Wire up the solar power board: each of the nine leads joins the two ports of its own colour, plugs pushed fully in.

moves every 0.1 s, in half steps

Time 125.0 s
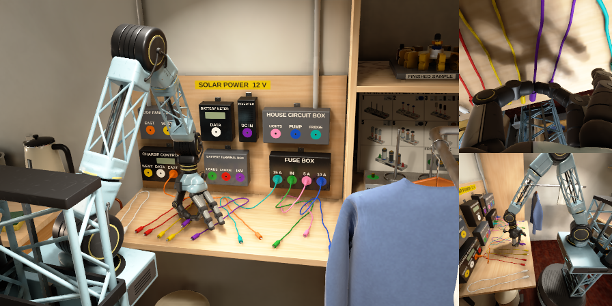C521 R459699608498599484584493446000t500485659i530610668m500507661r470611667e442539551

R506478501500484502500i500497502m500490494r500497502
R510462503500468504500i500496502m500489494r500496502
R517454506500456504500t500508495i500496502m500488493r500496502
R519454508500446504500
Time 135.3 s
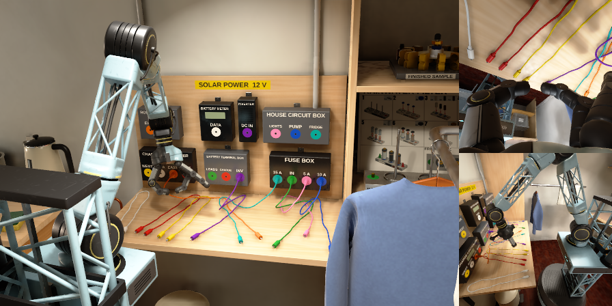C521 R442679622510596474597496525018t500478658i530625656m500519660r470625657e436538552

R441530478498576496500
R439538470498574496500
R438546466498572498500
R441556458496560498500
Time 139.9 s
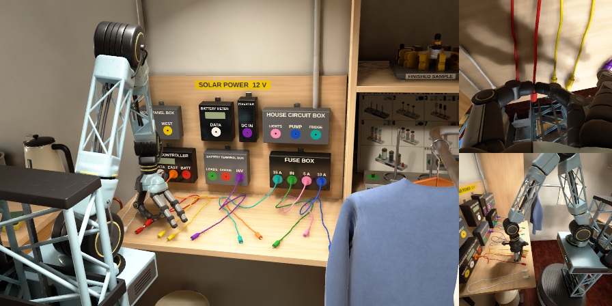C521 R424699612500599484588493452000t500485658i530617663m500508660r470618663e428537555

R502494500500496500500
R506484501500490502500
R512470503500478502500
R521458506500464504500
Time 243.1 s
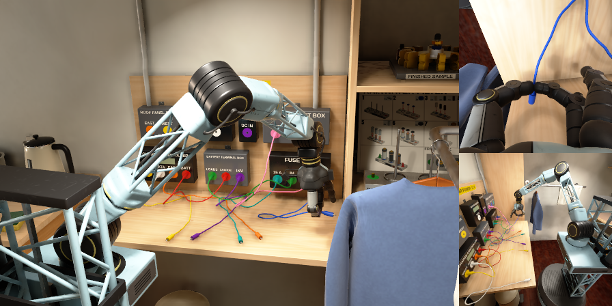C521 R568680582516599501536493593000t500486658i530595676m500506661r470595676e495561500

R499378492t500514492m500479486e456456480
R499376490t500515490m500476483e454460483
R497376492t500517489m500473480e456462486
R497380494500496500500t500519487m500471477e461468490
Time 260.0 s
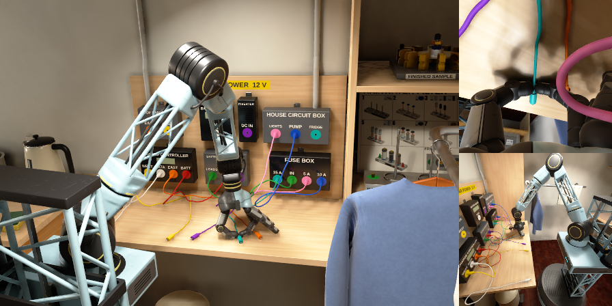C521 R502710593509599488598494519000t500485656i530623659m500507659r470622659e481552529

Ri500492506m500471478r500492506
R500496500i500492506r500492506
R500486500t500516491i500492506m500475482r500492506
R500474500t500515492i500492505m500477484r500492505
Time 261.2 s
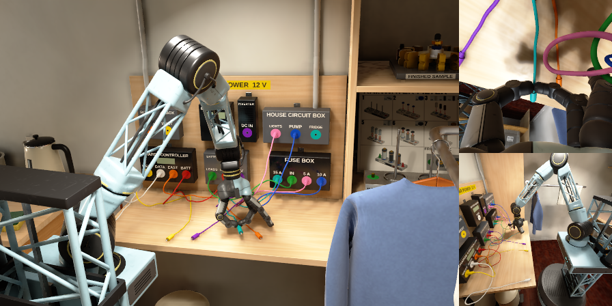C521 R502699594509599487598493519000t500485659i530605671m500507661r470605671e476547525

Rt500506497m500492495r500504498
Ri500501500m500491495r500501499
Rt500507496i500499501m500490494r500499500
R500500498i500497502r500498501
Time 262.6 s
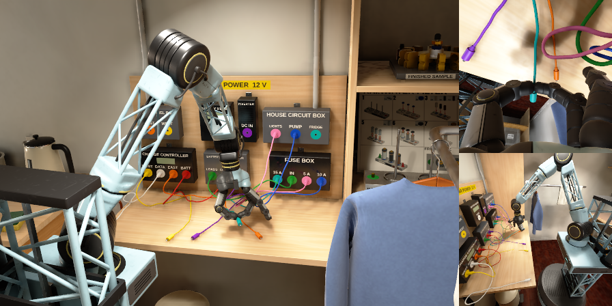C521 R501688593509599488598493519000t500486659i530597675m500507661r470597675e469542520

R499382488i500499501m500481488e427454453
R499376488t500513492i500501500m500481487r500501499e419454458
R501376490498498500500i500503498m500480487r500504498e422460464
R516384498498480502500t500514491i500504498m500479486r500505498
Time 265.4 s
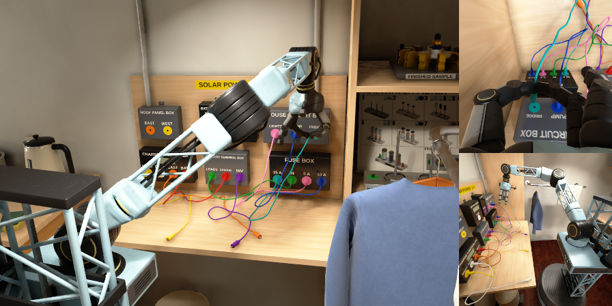C521 R567630619510598517405505529000t500487659i530596676m500507661r470595676e506574505

R534554561502474496500i500499500e534552553
R519548548r500499500e520534540
R507530529500498498500e509518525
R501516514500500498500
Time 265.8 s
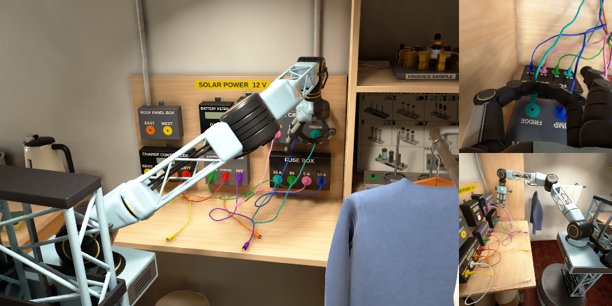C521 R572639629509598519402506518000t500487659i530594676m500507661r470594676e512583514

R501506506t500519487i500498501m500471478r500498501
Rt500516490i500494503m500476483r500494503
R500500500t500512492i500493503m500481487
Rt500511493i500497501m500482489r500498501
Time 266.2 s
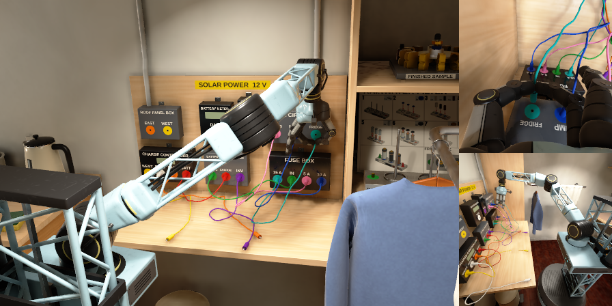C521 R572640630510598519402507518000t500487659i530591678m500507661r470591678e512583515

Ri500502499r500502499
Ri500504498r500504498
Ri500504499
Ri500503499
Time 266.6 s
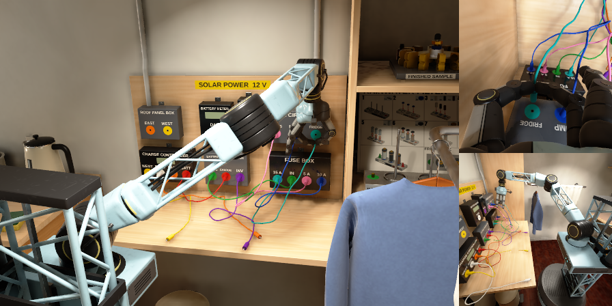C521 R572640630510598519402507518000t500487659i530592677m500507661r470592677e512583515

Rr500502499
hold
hold
hold
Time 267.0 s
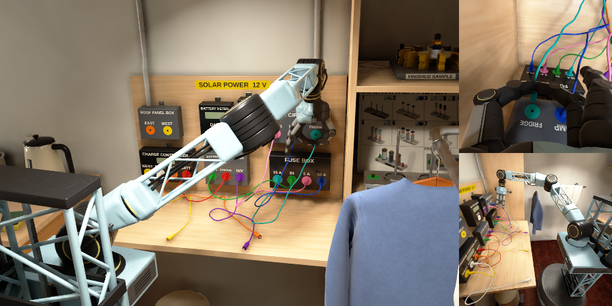C521 R572640630510598519402507518000t500487659i530594677m500507661r470594676e512583515

R501494510
R500488522500502500500
R501488528
R502494524
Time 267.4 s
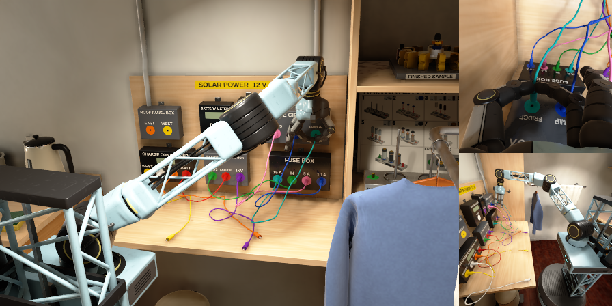C521 R572638634510598518402506519000t500487659i530594677m500507661r470594676e511583519

R506498518500500498500
R506500516
R504498516
R501500514
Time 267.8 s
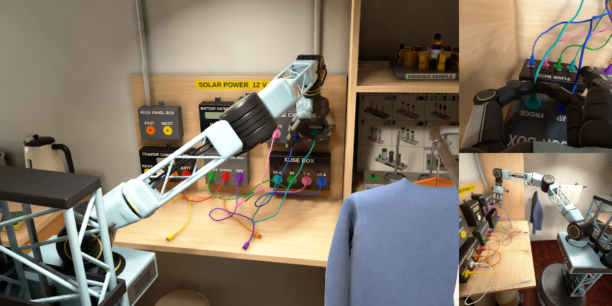C521 R573638637511598518402507519000t500487659i530594677m500507661r470594676e511584523

R501500510
Rt500513491i500501500m500479486
Rt500515490m500476483
Rt500517488m500474480
Rt500519487m500471478
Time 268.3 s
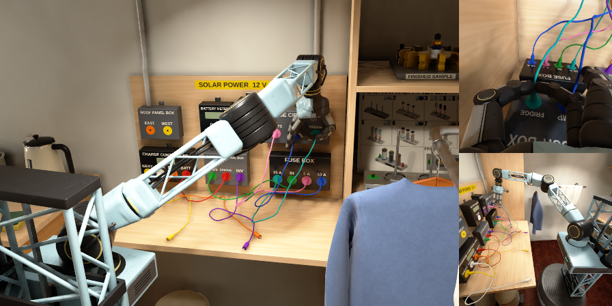C521 R573638637511598518402507519000t500487659i530595676m500507661r470594676e511585524

R499500506t500521485m500469474
Rt500522484m500467473
hold
hold
R497500512500496500500
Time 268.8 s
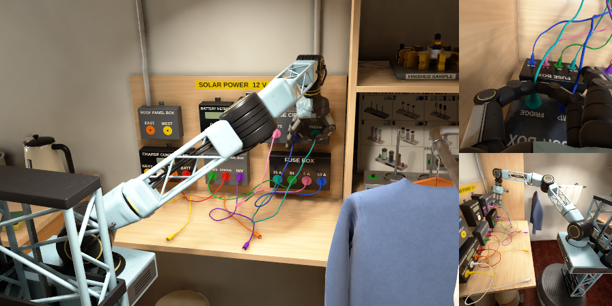C521 R573638637511598518402507519000t500487659i530595676m500507661r470594676e511585524

R494500519502494500500
R496500522
R498500524
R499500526500498500500
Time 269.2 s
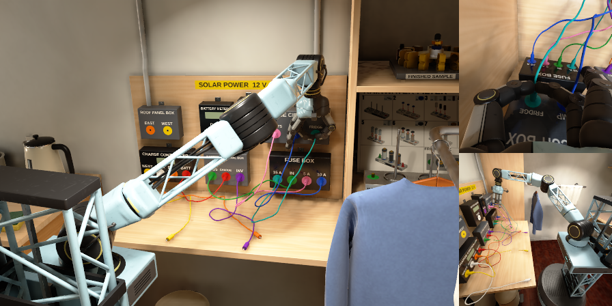C521 R574638638511598519402507517000t500487659i530595677m500507661r470594676e511585525

R496502524
hold
hold
hold
hold
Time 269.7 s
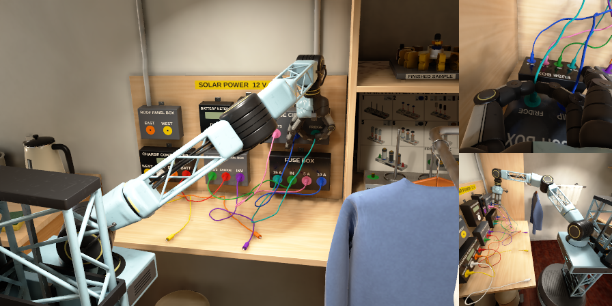C521 R573638639511598519402507517000t500487659i530595677m500507661r470594676e511585526

R495498515t500520485i500501499m500468474r500501500
R495498509t500512490i500510495m500480484r500511495
R494498505t500499496i500523486m500500494r500517491e504504498
R492496503t500492499i500522486m500512499r500525484
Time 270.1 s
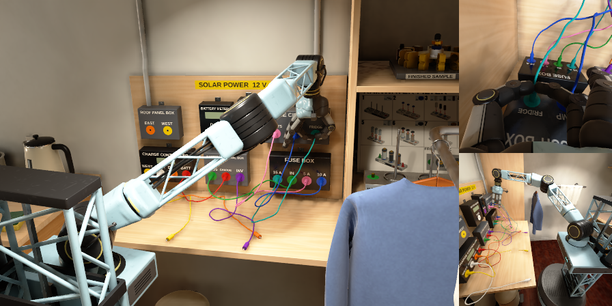C521 R573638639511598519402507516000t500485658i530609669m500508659r470606671e511585525

R493488495t500491499i500519486m500514499r500522484
R492478485t500492501i500512490m500514502
R491470471t500495500m500506501
R488464459500502502500t500499500i500504497m500501500
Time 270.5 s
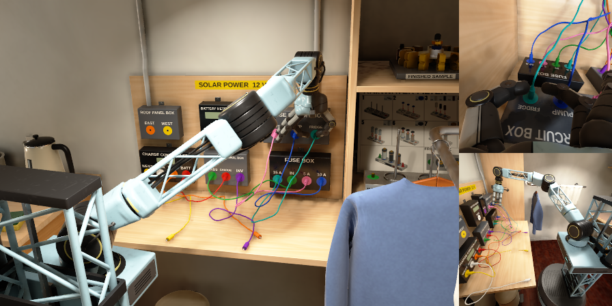C521 R572634635510598519402507516020t500477658i530624657m500521660r470624657e510583522

R476458438500514502500
R464456421502528502500t500501500m500499500e473444414
R451470415502548502500e460434406
R446488423504562504500e451430417
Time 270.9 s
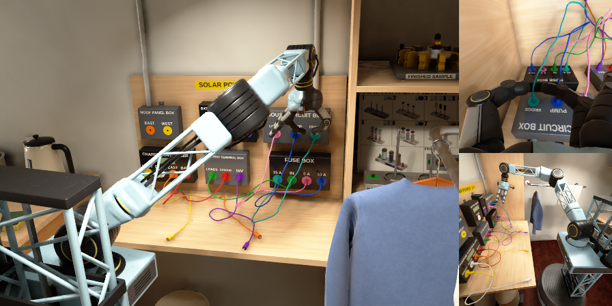C521 R564627620514597518408506540019t500478658i530625657m500520660r470625657e505572506

R443506435504570504500e441428436
R446512443504572504500e437432454
R449518449502572504500e435436470
R451520453502572502500e434438485
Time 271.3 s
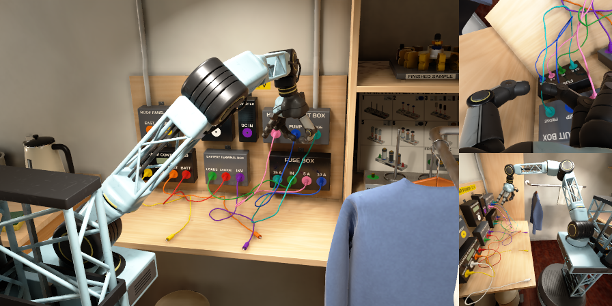C521 R553630609521597512439503579019t500478658i530625657m500520660r470625657e492558496

R451524455502572502500e433440495
R451524457502572500500e434446503
R452526461502572500500
R452528463502572500500
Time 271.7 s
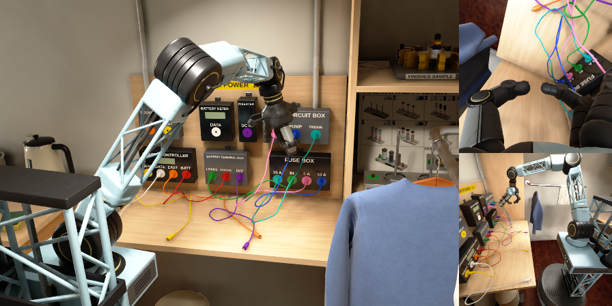C521 R544635600525597503485501599019t500478658i530625657m500520660r470625657e478547496

R452530463502572500500
R452532463502572498500e448466523
R452532467502570498500
R453534469500570498500
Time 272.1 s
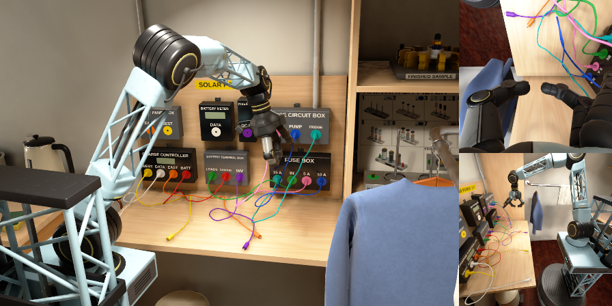C521 R534642593525596492534499594019t500478658i530625657m500520660r470625657e467539501

R453536469500572500500
R453538469500572498500e476488525
R456538466500572498500e484492522
R457542468500572498500e488496521
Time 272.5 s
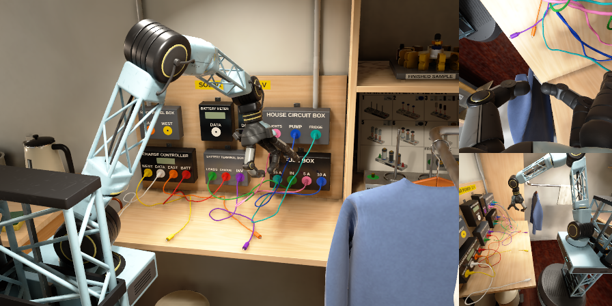C521 R525649586520596481575498566018t500478658i530625657m500520660r470625657e461536506

R455544472500572498500e492498523
R453548473500572496500e498502520
R455552472498572496500
R457558472498572496500
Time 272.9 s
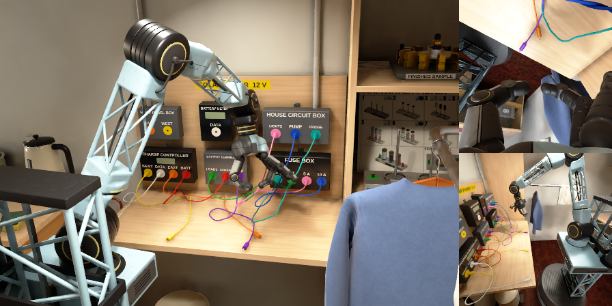C521 R516660580510596472598496521018t500478658i530625657m500520660r470625657e460536511

R457570476498572496500
R458584480498568496500e535520525
R469604491498552498500e557534530
R482616504498534500500e572546537
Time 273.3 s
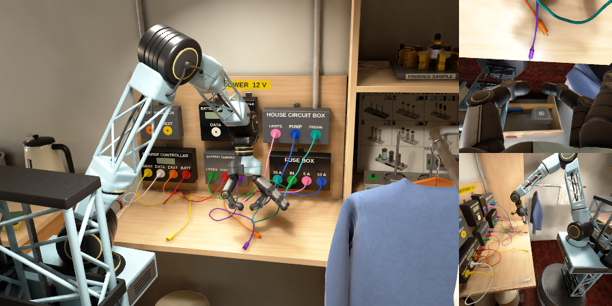C521 R508678577500595469597493479018t500478658i530625657m500520660r470625657e466540516

R493610513498518500500e570550539
R497594514e560548534
R501564510
R501540508
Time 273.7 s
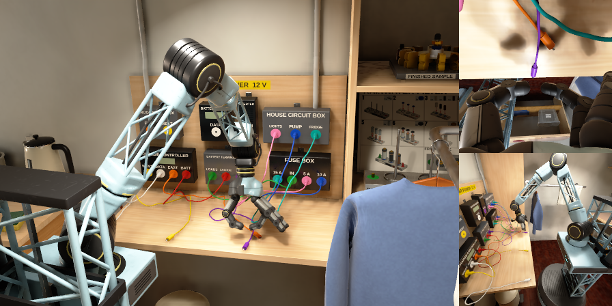C521 R508695579497595468596494474018t500478658i530625657m500520660r470625657e479549523

R502518504
R502510502
hold
hold
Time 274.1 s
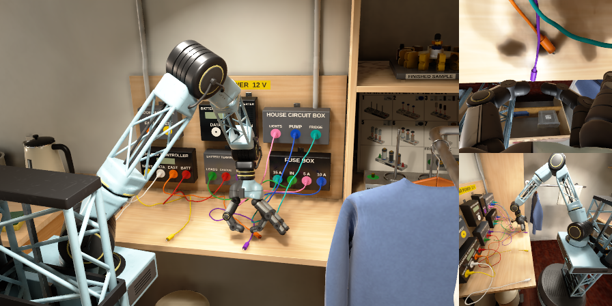C521 R508697580498595468596493474018t500478658i530625657m500520660r470625657e480551525

hold
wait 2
R500508502506500497500
R500518504512502497500
R503534506518504494500
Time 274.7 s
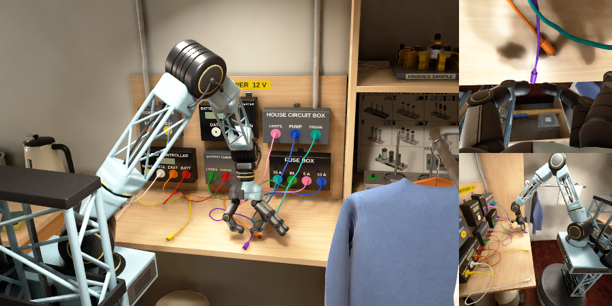C521 R508699580499596472596493473018t500478658i530625657m500520660r470625657e480550524

R505544508523506494500e509502485
R505544508519504494500e511506487
R502538502514504495500e512508495
R500530502508502497500
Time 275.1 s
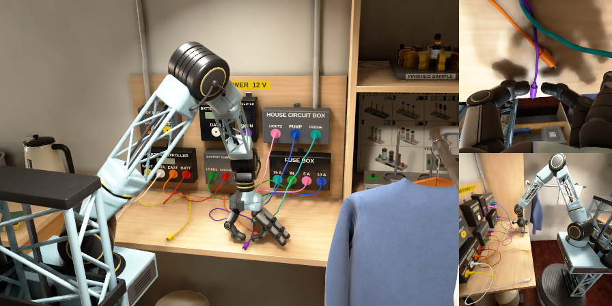C521 R509707582502599483595493470018t500478658i530625657m500520660r470625657e482552522

R498524500
R500514498
hold
Rt500501502m500497500
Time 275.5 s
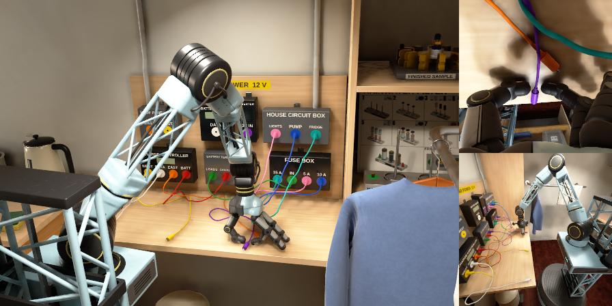C521 R509710582502599485595493469017t500479656i530625657m500520660r470625657e483552522

Rt500503502m500495500
hold
Rm500495500
Rt500502501m500495500
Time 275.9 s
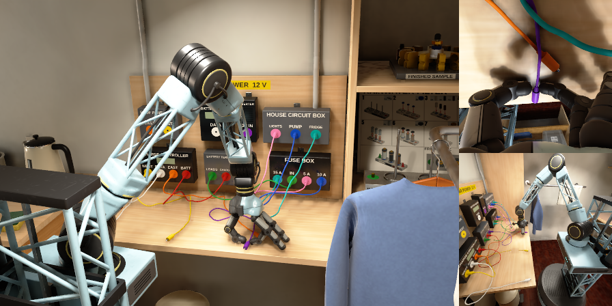C521 R509710582502599485595493469010t500482656i530625657m500515660r470625657e483552522

Rt500502501
Rt500502501m500495500
Rt500503501m500495500
Rt500503502m500499501
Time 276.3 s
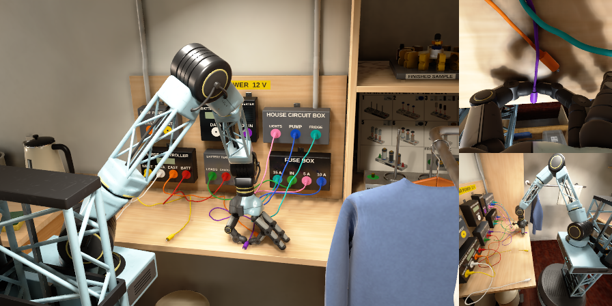C521 R509710582502599485595493469003t500483656i530625657m500510660r470625657e483552522

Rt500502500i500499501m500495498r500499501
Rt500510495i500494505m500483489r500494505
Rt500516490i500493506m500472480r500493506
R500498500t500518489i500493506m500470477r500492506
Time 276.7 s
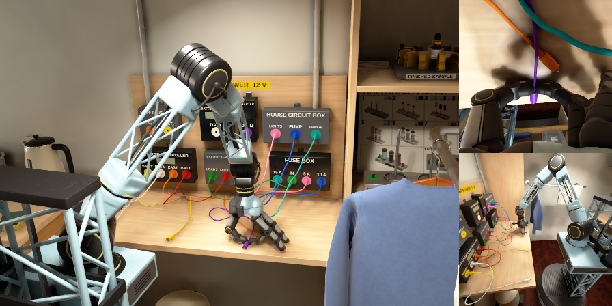C521 R509710582502599485595493469000t500485656i530621660m500508659r470621660e483552522

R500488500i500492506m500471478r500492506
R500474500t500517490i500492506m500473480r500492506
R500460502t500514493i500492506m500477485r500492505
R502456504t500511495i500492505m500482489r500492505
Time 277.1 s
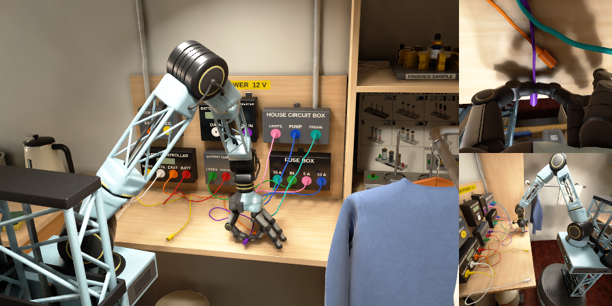C521 R509705582503599485595493469000t500486656i530612667m500507659r470611667e481550521

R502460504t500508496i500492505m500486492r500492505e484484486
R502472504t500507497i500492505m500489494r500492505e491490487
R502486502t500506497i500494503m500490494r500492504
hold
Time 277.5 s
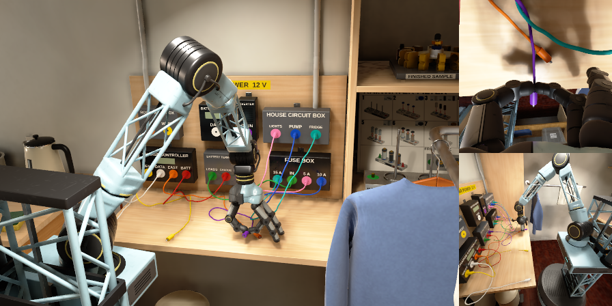C521 R510699583503599485595493469000t500486658i530603673m500507660r470602673e478548519

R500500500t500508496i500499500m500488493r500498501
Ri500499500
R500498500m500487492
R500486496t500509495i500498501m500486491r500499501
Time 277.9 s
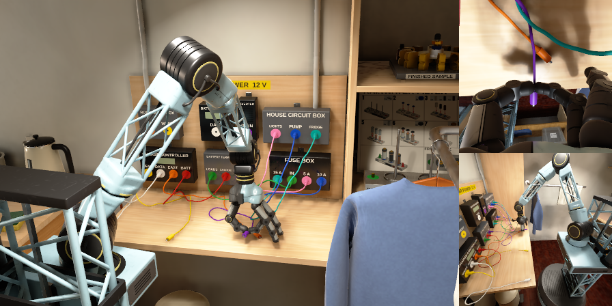C521 R510699583502599485595493469000t500486658i530600673m500507660r470600674e478548519

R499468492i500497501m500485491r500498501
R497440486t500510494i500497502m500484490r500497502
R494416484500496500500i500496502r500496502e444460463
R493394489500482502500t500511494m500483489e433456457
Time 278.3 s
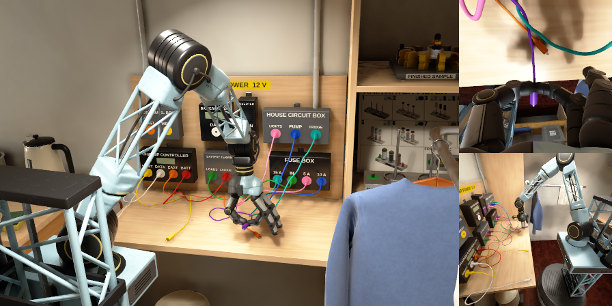C521 R509689581503599485595493470000t500486658i530597675m500507660r470597675e470542514

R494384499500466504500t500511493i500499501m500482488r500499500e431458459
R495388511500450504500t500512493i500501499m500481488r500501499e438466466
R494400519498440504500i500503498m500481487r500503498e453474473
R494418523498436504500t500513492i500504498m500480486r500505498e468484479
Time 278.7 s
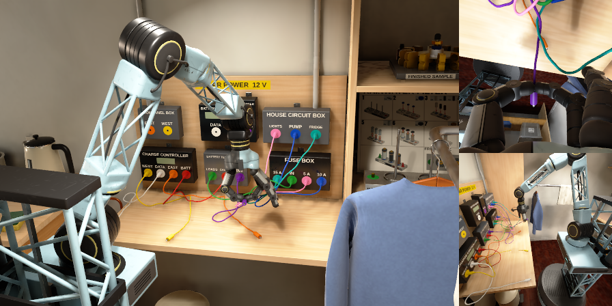C521 R508667582506599487600494500000t500486658i530597675m500507660r470597675e457534507

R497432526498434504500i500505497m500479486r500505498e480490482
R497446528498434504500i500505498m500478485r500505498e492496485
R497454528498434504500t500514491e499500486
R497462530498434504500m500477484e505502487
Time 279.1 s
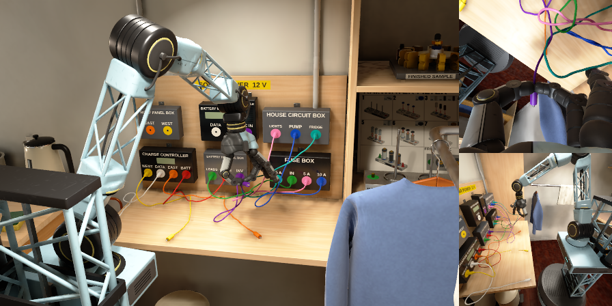C521 R507655587509599489589497545000t500487658i530603672m500507661r470603673e454533504

R495468531498434502500e511504487
R495472533498434502500t500515490i500499500m500476482e517506486
R497474530498434502500e522510484
R497476530498434502500t500516490i500498501m500474482r500499500e526514483
